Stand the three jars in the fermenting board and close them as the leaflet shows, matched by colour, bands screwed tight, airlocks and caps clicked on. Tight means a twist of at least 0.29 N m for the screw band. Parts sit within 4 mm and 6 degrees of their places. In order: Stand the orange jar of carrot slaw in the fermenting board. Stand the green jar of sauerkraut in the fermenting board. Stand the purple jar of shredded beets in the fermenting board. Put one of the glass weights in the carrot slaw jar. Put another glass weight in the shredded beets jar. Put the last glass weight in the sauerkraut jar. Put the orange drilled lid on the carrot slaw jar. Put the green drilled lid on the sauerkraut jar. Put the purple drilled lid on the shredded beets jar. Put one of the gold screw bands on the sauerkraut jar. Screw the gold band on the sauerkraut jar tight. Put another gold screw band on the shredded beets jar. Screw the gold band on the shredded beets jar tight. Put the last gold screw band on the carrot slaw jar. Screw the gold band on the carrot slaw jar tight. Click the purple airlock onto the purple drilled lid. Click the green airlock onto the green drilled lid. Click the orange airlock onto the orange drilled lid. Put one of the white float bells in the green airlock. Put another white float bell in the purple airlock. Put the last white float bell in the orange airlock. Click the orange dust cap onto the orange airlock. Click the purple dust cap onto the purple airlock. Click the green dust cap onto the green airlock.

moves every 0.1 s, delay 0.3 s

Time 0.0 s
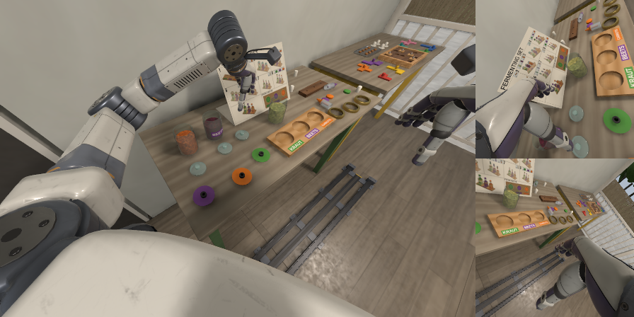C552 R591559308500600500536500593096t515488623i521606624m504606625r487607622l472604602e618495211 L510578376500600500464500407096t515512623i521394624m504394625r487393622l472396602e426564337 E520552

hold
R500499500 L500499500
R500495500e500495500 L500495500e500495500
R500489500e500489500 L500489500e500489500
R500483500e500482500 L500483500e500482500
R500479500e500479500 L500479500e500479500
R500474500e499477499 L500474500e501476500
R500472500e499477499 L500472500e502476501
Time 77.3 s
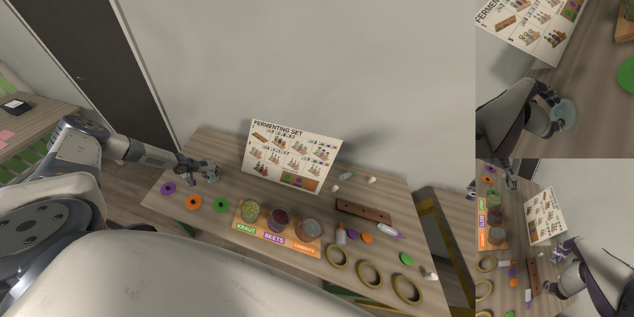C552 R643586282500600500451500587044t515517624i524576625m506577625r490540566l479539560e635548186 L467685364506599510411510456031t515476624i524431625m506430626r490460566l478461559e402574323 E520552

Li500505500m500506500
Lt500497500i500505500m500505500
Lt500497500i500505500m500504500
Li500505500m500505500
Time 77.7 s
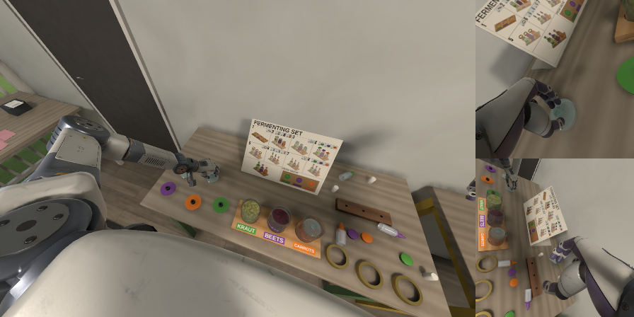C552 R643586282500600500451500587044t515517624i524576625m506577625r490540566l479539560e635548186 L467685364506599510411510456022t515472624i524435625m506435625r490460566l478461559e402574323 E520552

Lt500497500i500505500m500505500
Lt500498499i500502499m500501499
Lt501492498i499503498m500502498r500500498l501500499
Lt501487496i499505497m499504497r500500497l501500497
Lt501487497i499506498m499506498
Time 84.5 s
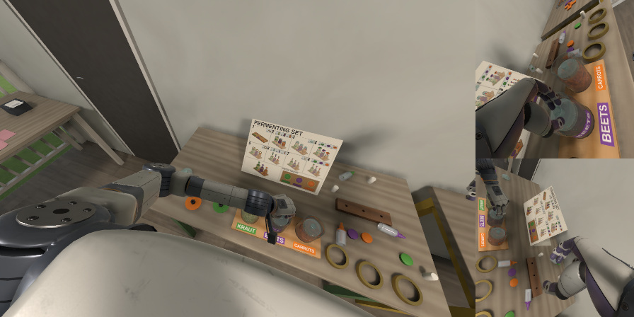C552 R643586282500600500451500587044t515517624i524576625m506577625r490540566l479539560e635548186 L546661302507599507402509481028t515476624i524432625m507432625r490459558l478459552e438611316 E520552

L456479525500492500500t500495500m500507499r500499503l500501504
L449492529500490500500r500500502
L446503531500490500500r500500502
L447508531500490500500r500500502l501500501
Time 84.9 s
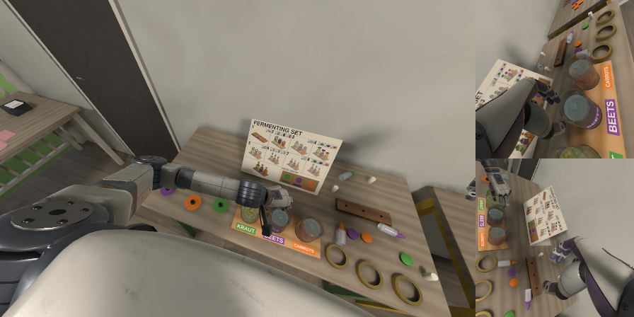C552 R643586282500600500451500587044t515517624i524576625m506577625r490540566l479539560e634548186 L533649310507599508404509472034t515478625i524430626m506428626r490460564l478461558e428605319 E520552

L448511531500490500500
L448512531500489500500e455475484
L448513530500490500500
L448513530500490500500
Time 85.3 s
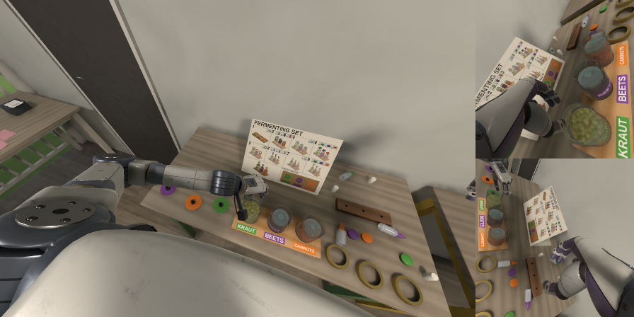C552 R643586282500600500451500587044t515517624i524576625m506577625r490540566l479539560e635548186 L515652321506599509408509461032t516477625i524430626m506430625r490460566l479461559e407597314 E520552

L447513531501490500500
L447513530501489500500
L447513530500489500500
L449512530500490500500
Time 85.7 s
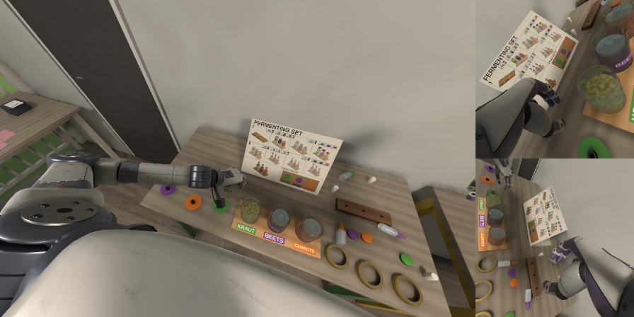C552 R643586282500600500451500587044t515517624i524576625m506577625r490540566l479539560e635548186 L494657333505599510415510449032t516477625i524430626m506430625r490460566l479461559e392587307 E520552

L449512531501490500500
L448513530501490500500
L447513530500490501500
L448512530500490500500
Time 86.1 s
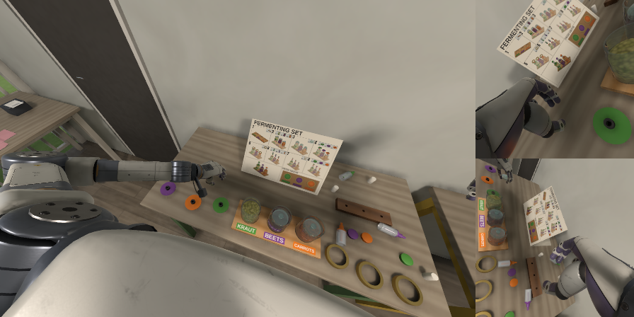C552 R643586282500600500451500587044t515517624i524576625m506577625r490540566l479539560e635548186 L471662347504599511424510436032t516477625i524430626m506430625r490460566l479461559e383578301 E520552

L448512531500490500500
L448513531501490500500
L449514530501490501500
L451515528500490501500
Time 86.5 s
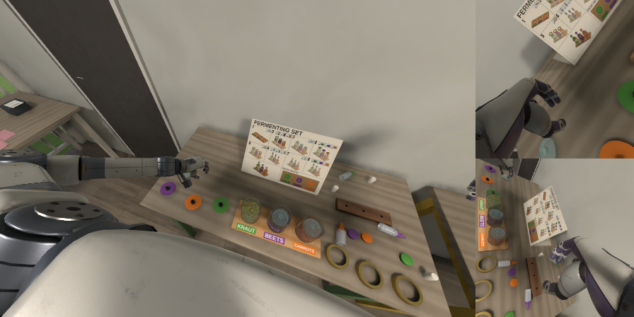C552 R643586282500600500451500587044t515517624i524576625m506577625r490540566l479539560e635548186 L450667359502599512434510426032t516477625i524430626m506430625r490460566l479461559e379573298 E520552

L460515524500492500500
L473514517501494500500
L486510508
L495504503
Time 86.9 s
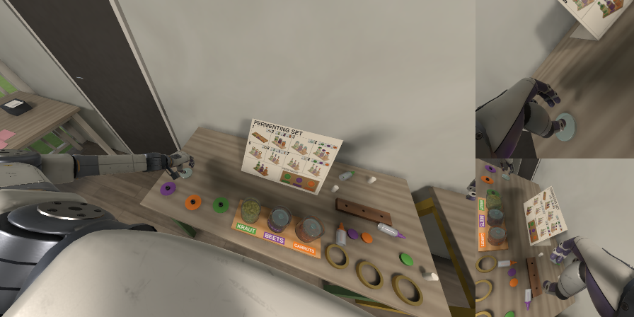C552 R643586282500600500451500587044t515517624i524576625m506577625r490540566l479539560e635548186 L434672369500599512442510419032t516477625i524430626m506430625r490460566l479461559e379573297 E520552

hold
hold
L500511501
L500522501499500500500
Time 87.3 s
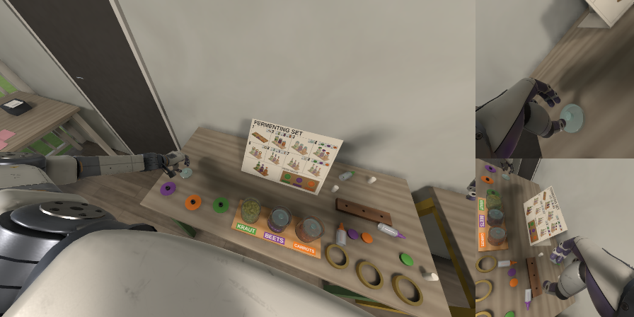C552 R643586282500600500451500587044t515517624i524576625m506577625r490540566l479539560e635548186 L430675371500599513445511418032t516477625i524430626m506430625r490460566l479461559e379575297 E520552

L500527501
L500522501
L500514500
hold
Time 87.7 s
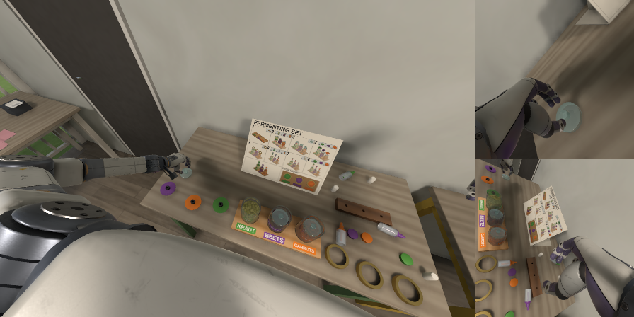C552 R643586282500600500451500587044t515517624i524576625m506577625r490540566l479539560e635548186 L430682372500599512445510417032t516477625i524430626m506430625r490460566l479461559e381580298 E520552

hold
hold
hold
Lt500494500i500506500m500505500
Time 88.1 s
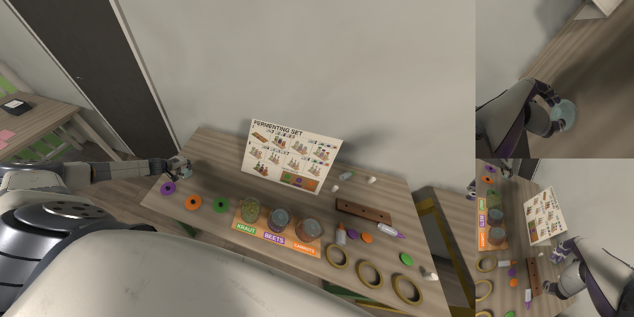C552 R643586282500600500451500587044t515517624i524576625m506577625r490540566l479539560e635548186 L430685372500599512444510417031t515476625i524430626m506430625r490460566l479461559e382582298 E520552

hold
Li500506500m500505500
Lt500494500i500506500m500505500
Li500506500m500505500
Lt500499500i500506500m500505500
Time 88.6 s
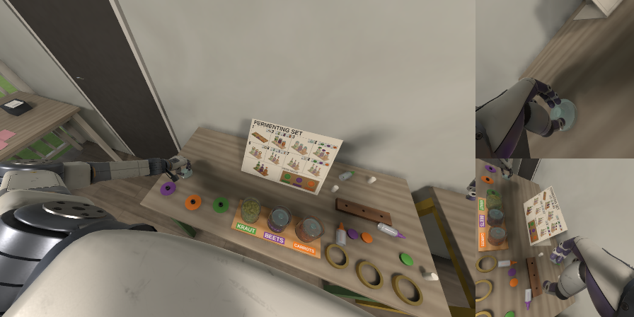C552 R643586282500600500451500587044t515517624i524576625m506577625r490540566l479539560e635548186 L430685372500599512444510417022t515472625i524435626m506434625r490460566l479461559e382582298 E520552

Li500502499m500505500
Lt501492498i499503499m500502499r500500499
Lt502485496i499505498m500503498r500500497l500500498
Lt502481494i498507498m499505497
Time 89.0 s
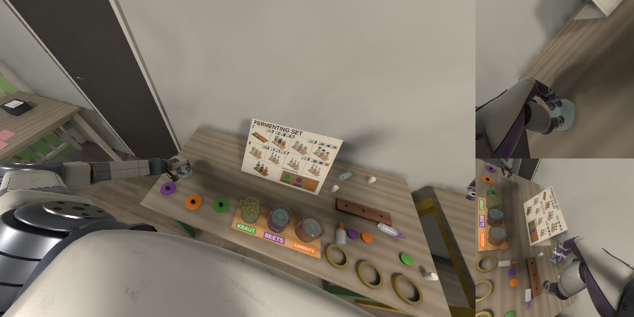C552 R643586282500600500451500587044t515517624i524576625m506577625r490540566l479539560e635548186 L430684372500599512444510417016t515471625i524440626m506439626r490460566l479461559e382582298 E520552

L499501500t502483495r500500497l501500497
Li498508497r500500497
Lm500506497r500500497l501499498
Lr500500497l500500498
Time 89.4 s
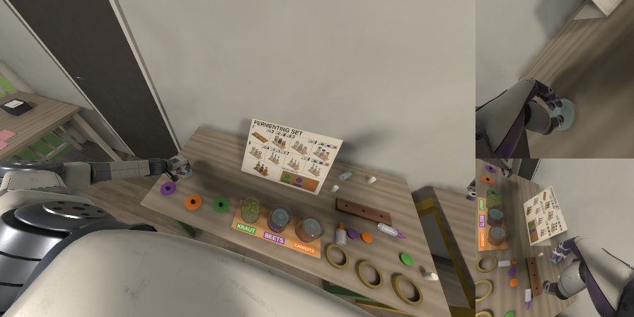C552 R643586282500600500451500587044t515517624i524576625m506577625r490540566l479539560e635548186 L430685372500599512444510417014t515468624i524440626m506439625r490460563l479461557e382582298 E520552

L501496499
L504489497500502500500r500499497l500500498
L514480491500505500500
L527474483500509500500r500499498l500499498e493478502
L538471475500513500500e495479504
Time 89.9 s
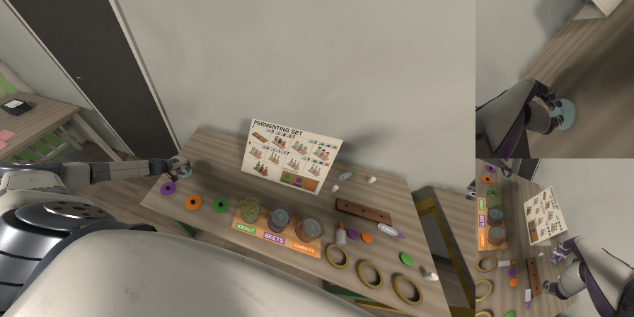C552 R643586282500600500451500587044t515517624i524576625m506577625r490540566l479539560e635548185 L431683371500599512444510418014t515468624i524440625m506439625r490460559l479461554e382581297 E520552

L544472470500515500500r499499498l500499498e496482503
L546475468500516500500e498486504
L547477467500516499500e500490505
L547478468500517499500r500498499l500499499
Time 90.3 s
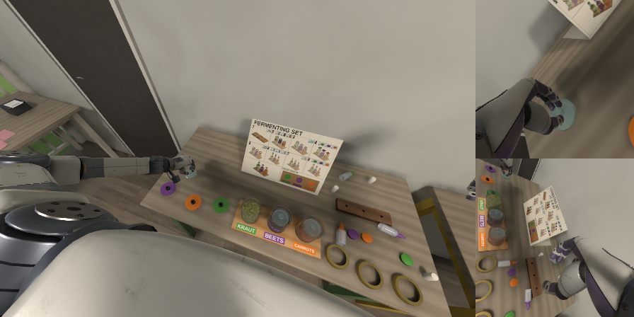C552 R643586282500600500451500587044t515517624i524576625m506577625r490540566l479539560e635548186 L446672361502599512430510429014t515468624i524440625m506439625r490459557l478459552e379573298 E520552

L547479467500517500500
L548479467500517500500
L548479467499516500500
L547478468499516499500
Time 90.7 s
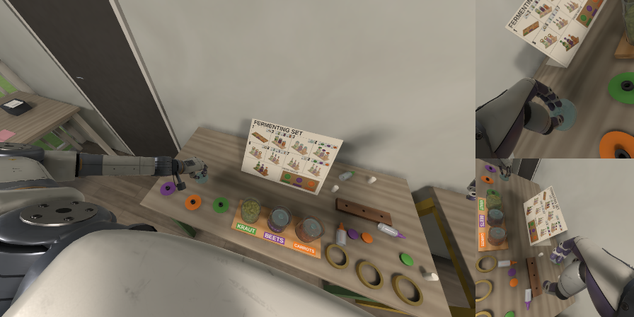C552 R643586282500600500451500587044t515517624i524576625m506577625r490540566l479539560e635548186 L462664349504599512417510445014t515468624i524440625m506439625r490457556l478458551e380570301 E520552

L547478468500517499500
L547479467500517500500
L548479467500517500500e521507523
L548479467499516500500e525507526
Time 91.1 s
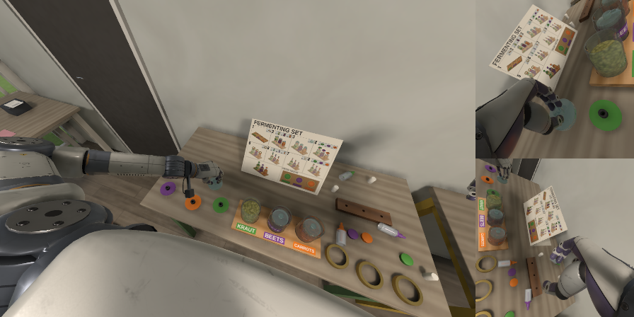C552 R643586282500600500451500587044t515517624i524576625m506577625r490540566l479539560e635548186 L480656336507599511407511465014t515468624i524440625m506439625r490457555l478458550e384572306 E520552

L548480468499516500500
L548484467500516500500t501485496m500506498
L548488468500517500500
L541498472500514499500
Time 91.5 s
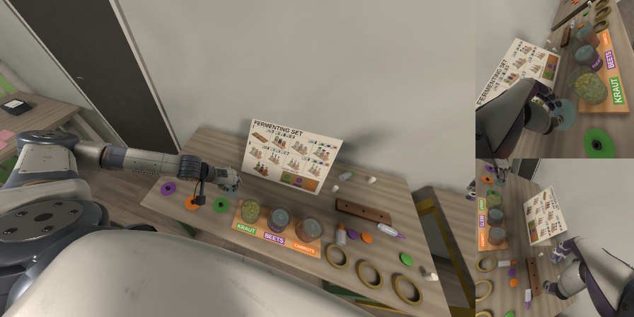C552 R643586282500600500451500587044t515517624i524576625m506577625r490540566l479539560e635548186 L502647321509599508401510489014t515468624i524440625m506439625r490457555l478458550e393575315 E520552

L527512482500509499500
L513517491500505500500
L503510497
L500502499
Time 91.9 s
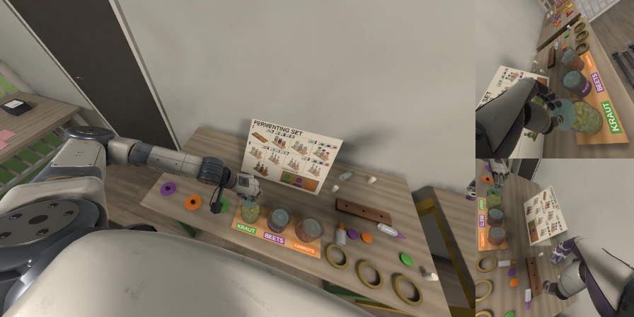C552 R643586282500600500451500587044t515517624i524576625m506577625r490540566l479539560e634548186 L516648312511599507401510506014t514468625i524440625m506439625r490457555l478458550e406582323 E520552

hold
hold
L500507501499500501500
L499515502498500502500
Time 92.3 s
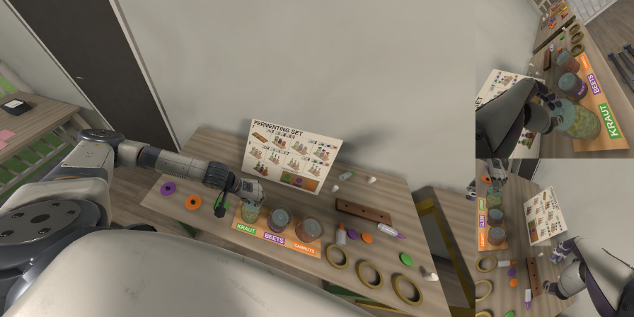C552 R643586282500600500451500587044t515517624i524576625m506577625r490540566l479539560e635548186 L516650311511599507401510507014t514468625i524440625m506439625r490457555l478458550e409584324 E520552

L499521502
L499523501
L499522499
L499519499
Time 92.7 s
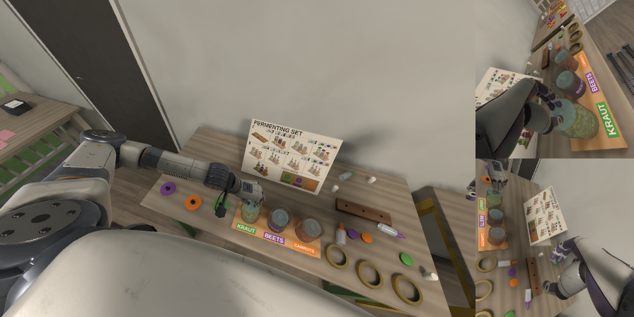C552 R643586282500600500451500587044t515517624i524576625m506577625r490540566l479539560e635548186 L516654312509599505401508507014t514468625i524440625m506439625r490457555l478458550e410585324 E520552

L500511500e503503500
hold
hold
hold
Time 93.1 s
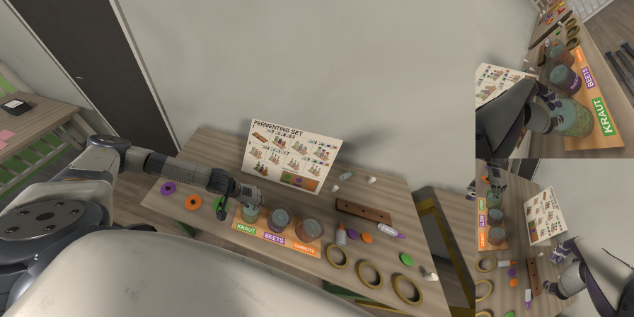C552 R643586282500600500451500587044t515517624i524576625m506577625r490540566l479539560e635548186 L516662311509600505401508507014t514468625i524440625m506439625r490457555l478458550e411588323 E520552

L500500500t501488497i499506498m500505498
Lt500496499i500502499m500502499
Lt500501500i500499500m500499500
Lt500503500i500497500m500497500
Lt500505500i500495500m500495500
Lm500495500
